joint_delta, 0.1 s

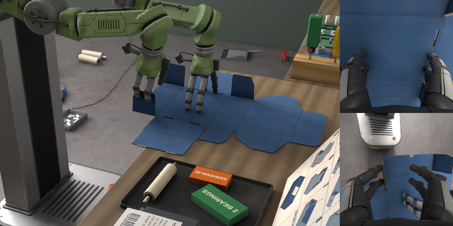R joints -5 -29 84 43 75 -138 -26, 405 -76 830, -22 35 -91, 6 94 34, 59, tips 18 -38 147, 18 37 146, -18 37 147, -18 -39 147. L joints -18 3 55 35 37 -112 -36, 531 47 764, 1 0 -100, 3 100 0, 126, tips 18 75 146, 18 -75 146, -18 -75 146, -18 75 147. Torso joints 681. Base. Camera 933 -1233 1409, -33 82 -46, 93 38 1

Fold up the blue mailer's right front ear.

R412454467616374607501499t500501500i500500500m500500500r500501500 L497508480494485518498493t500492503i500509503m500506502r500494502 T499 B500500500
